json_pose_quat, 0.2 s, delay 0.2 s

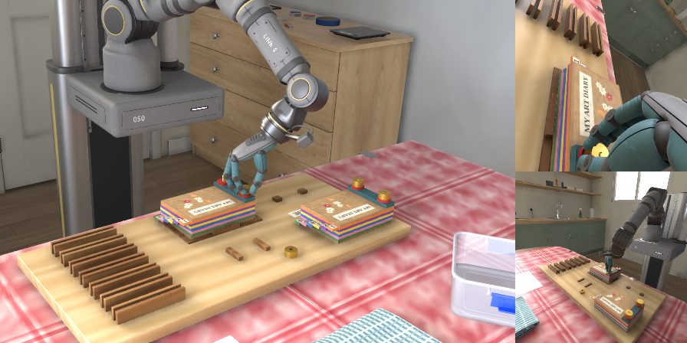R 516 11 87, 0 1 -100, -53 -85 0, 9, tips 15 28 104, 20 44 104, 6 56 106. Base. Camera 1417 -647 600, -73 56 -39, 59 81 4
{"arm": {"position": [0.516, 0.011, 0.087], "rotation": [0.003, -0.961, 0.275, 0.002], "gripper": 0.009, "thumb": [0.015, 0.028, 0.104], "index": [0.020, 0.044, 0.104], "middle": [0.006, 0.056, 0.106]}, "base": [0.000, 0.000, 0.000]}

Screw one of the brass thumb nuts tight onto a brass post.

{"arm": {"position": [0.512, 0.014, 0.083], "rotation": [0.006, -0.931, 0.366, 0.004], "gripper": 0.000, "thumb": [0.014, 0.040, 0.100], "index": [0.019, 0.042, 0.102], "middle": [0.005, 0.043, 0.102]}}
